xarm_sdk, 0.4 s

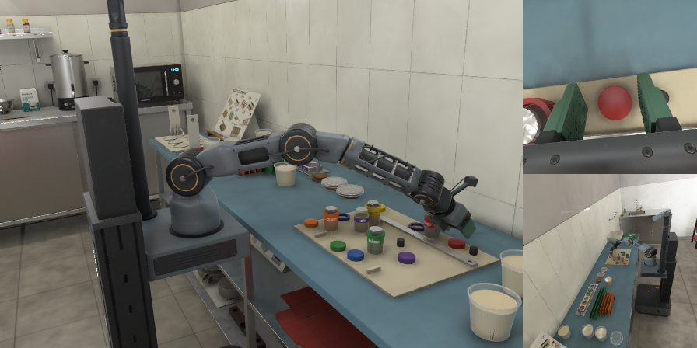R 687 -373 864, 69 1 -72, 3 -100 1, 55. Base. Camera -267 -1172 1390, 40 87 -30, 90 -43 -4
arm.set_servo_cartesian([686.7, -373.3, 864.0, 179.6, -43.5, 1.7])
arm.set_gripper_position(495)
base.move(0.0, 0.0, 0.0)

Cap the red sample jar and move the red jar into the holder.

arm.set_servo_cartesian([686.5, -373.3, 854.9, 179.5, -43.6, 1.7])
